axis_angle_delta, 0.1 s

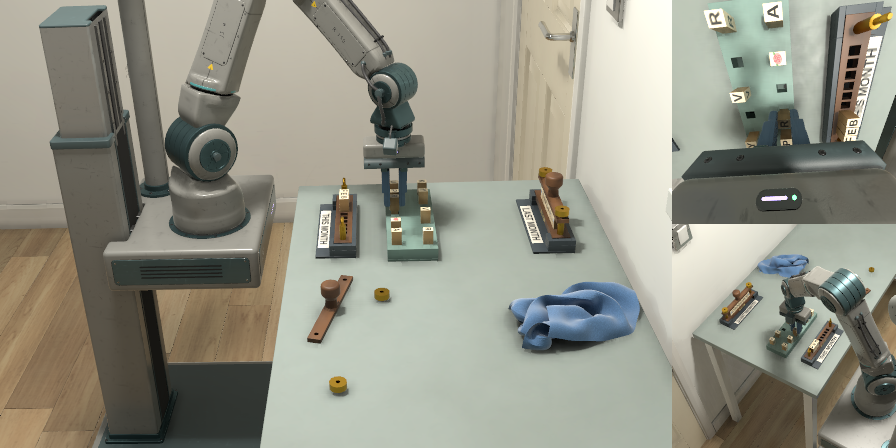R 433 -84 837, 0 0 -100, -100 0 0, 17. Camera 405 -1619 1594, -5 88 -47, 100 3 -4

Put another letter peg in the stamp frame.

position: -0.4 -0.1 3.3; gripper: 0.0
